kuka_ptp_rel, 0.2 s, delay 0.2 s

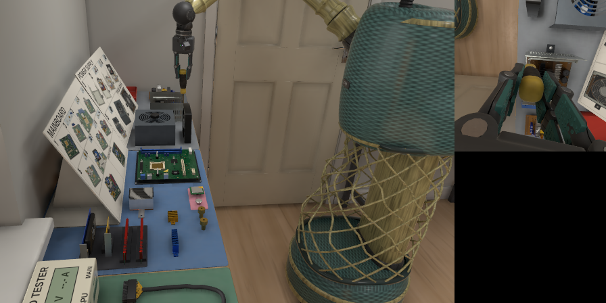R joints 131 27 33 93 -49 -60 -46, 805 -206 205, -1 0 -100, 99 -14 -1, 28. Torso joints 579. Base. Camera 808 1332 638, -12 -88 -45, -99 10 7

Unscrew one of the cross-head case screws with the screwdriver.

PTP_REL {A1 1.66, A2 -2.89, A3 -4.09, A4 0.19, A5 5.38, A6 2.57, A7 20.80}
GRIP(0.0)
